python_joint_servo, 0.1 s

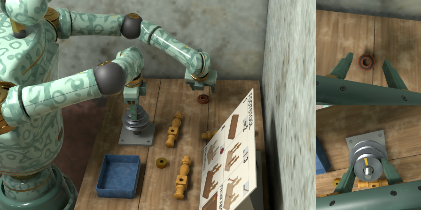R joints 114 -9 -113 90 -98 77 -108, 401 103 871, 0 0 -100, 0 100 0, 56. L joints 87 26 -91 62 93 -113 -24, 634 312 820, 8 49 -87, 98 -17 -1, 66. Torso joints 258. Base. Camera 659 -1313 1992, -10 79 -61, 100 8 -5
right.servo_j([1.991, -0.166, -1.975, 1.562, -1.703, 1.346, -1.893])
right.gripper.move(0.056)
left.servo_j([1.524, 0.457, -1.589, 1.076, 1.622, -1.967, -0.427])
left.gripper.move(0.066)
torso.move(0.258)
base.move(0.000, 0.000, 0.000)

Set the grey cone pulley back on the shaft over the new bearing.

right.servo_j([1.988, -0.167, -1.977, 1.558, -1.703, 1.345, -1.894])
right.gripper.move(0.070)
left.servo_j([1.524, 0.456, -1.589, 1.075, 1.622, -1.967, -0.428])
